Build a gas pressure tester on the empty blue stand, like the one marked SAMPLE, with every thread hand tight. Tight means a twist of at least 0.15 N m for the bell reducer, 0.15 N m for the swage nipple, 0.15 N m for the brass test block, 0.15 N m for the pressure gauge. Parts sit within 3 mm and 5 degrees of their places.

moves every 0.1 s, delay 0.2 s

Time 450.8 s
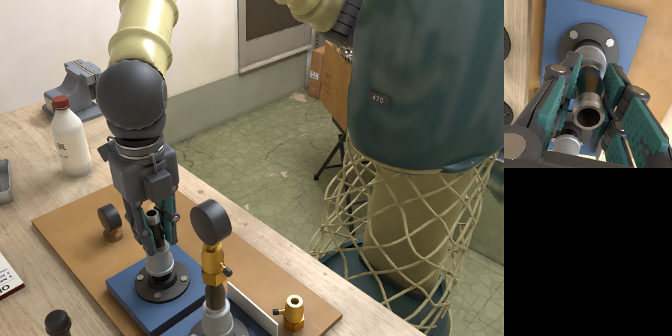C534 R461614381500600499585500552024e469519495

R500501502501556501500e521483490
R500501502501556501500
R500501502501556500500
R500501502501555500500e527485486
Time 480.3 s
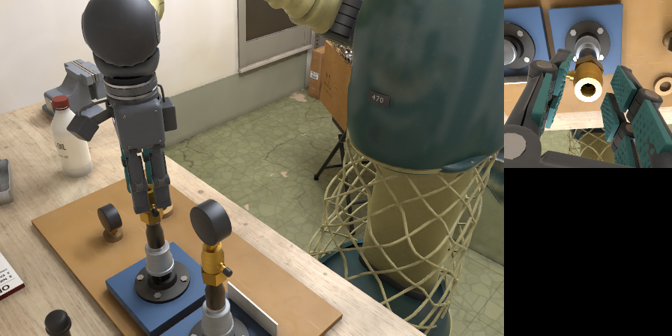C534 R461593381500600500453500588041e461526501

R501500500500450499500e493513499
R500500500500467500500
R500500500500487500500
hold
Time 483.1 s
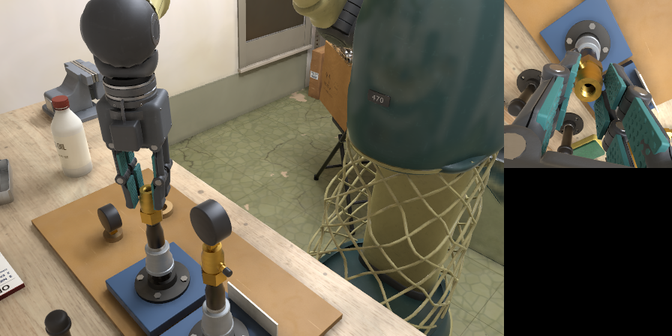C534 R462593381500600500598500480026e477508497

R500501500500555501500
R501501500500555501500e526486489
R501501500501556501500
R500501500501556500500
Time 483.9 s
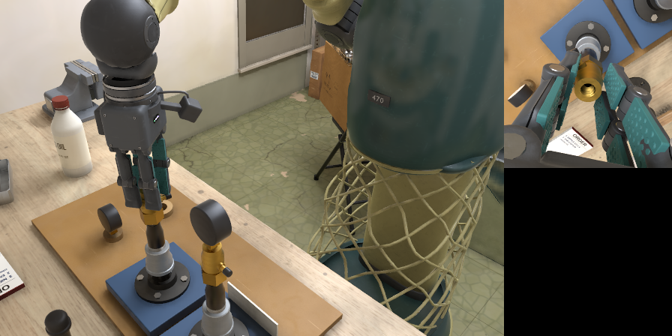C534 R462593381500600500472500404026e498496488

R501501500501525501500
R501501500501518501500
R500501500500511500500
hold
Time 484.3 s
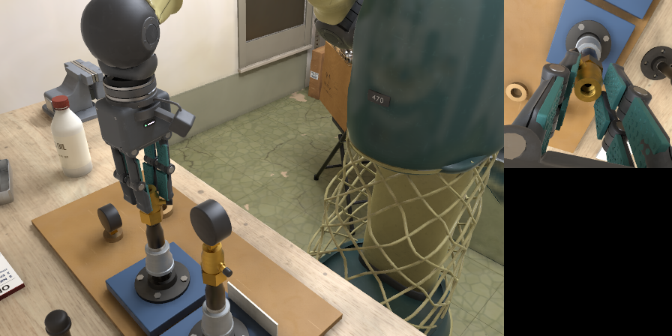C534 R462593381500600500433500426026e507493483

R500501500500501500500
hold
hold
R501501500500509500500e502500498
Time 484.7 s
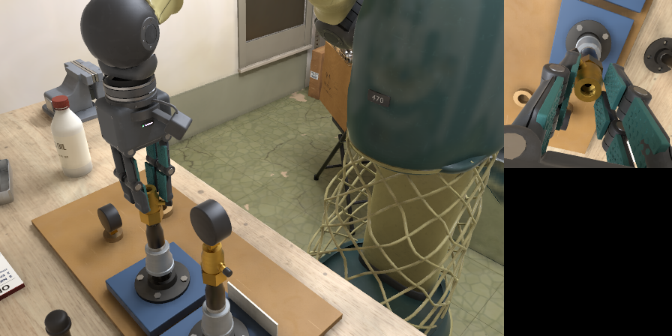C534 R462593381500600500427500432026e509493482

R501501500500517500500
R501501500500512500500
R500501500501504500500
hold
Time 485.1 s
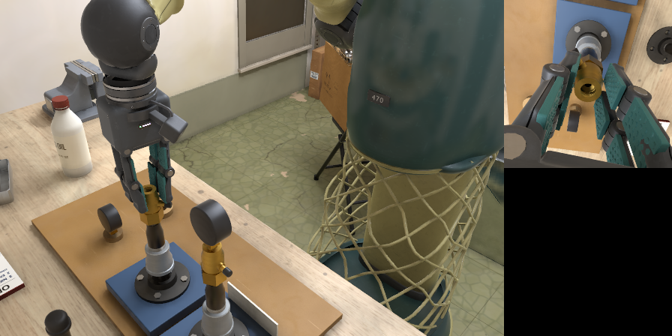C534 R462593381500600500419500442026e510493482

hold
R501501500500509500500
R501501500500517500500
R501501500500513500500
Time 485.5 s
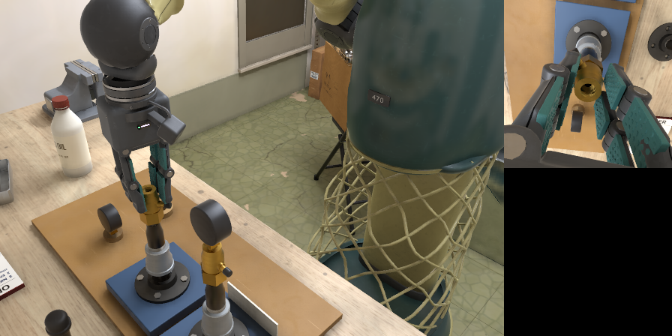C534 R462593381500600500416500446026e511493481

hold
R500501500
hold
R500501500501502500500
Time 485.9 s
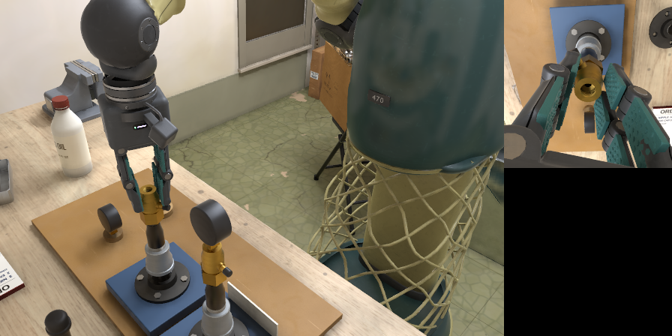C534 R462593381500600500408500460026e514492480

R500501500501514501500
R500501500500525501500e512500493
R501501500500519501500
R500501500500507500500
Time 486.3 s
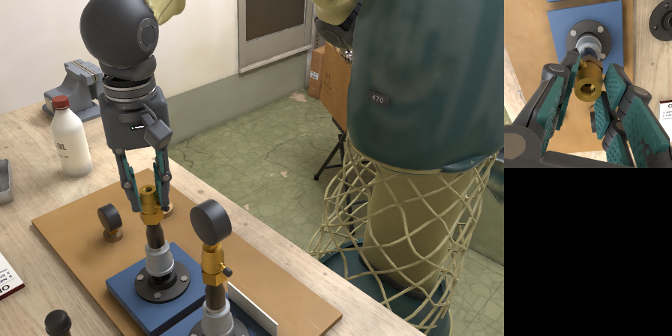C534 R462593381500600500404500474026e516492479

hold
hold
R500501500500500500540
R500501500500500500540
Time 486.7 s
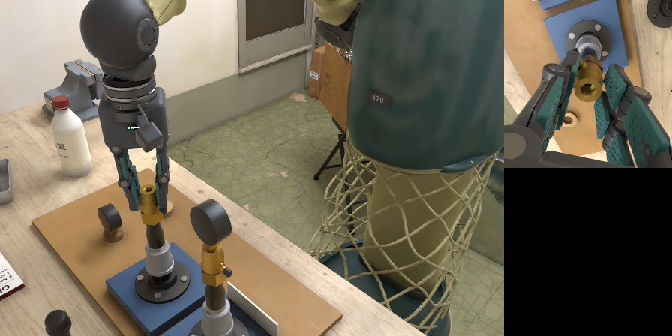C534 R462593381500600500401500485026e517492478

R500501500500500500540
R501500500500500500540
R501500500500500500520
hold
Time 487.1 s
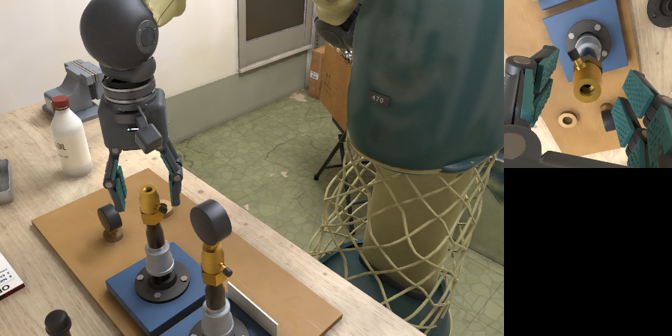C534 R462594381500600500401500485065e517493478

R500498500500498500500
R500490500500489500500
R500482500500478500500
R499476501500463500500
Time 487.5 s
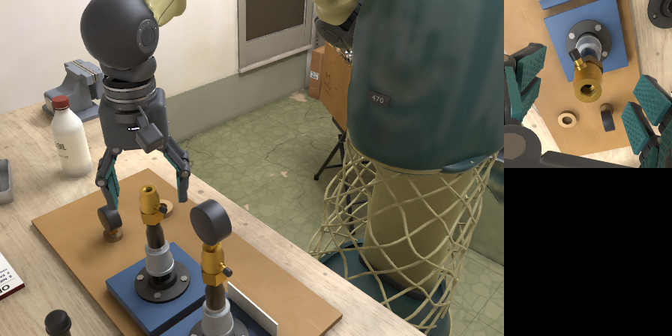C534 R462593381500600500402500482085e517492478

R497475504500451500500
R492478509500447499500e468497527
R487482514500446499500e463499529
R483489517500445499500e462502530
